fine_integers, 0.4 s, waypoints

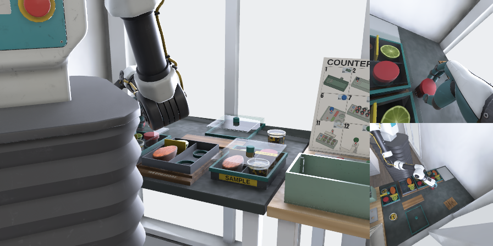R 561 -361 62, 19 0 -98, 98 0 19, 38, tips 15 21 124, 24 74 125, 6 74 125, -10 43 56, -22 42 51. Base. Camera -701 4 439, 88 -37 -28, -39 -92 -2
56134,-36067,6193,21246,21153,2087,3796,1451,2085,12408,2420,7375,12517,581,7386,12474,-1027,4273,5639,-2175,4194,5095,0,0,0

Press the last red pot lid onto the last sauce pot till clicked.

56551,-36091,5410,21198,21098,2157,2306,2068,6816,10198,2096,4791,11722,531,4899,11489,-1036,4278,5608,-2121,4217,5075,-2,4,-2
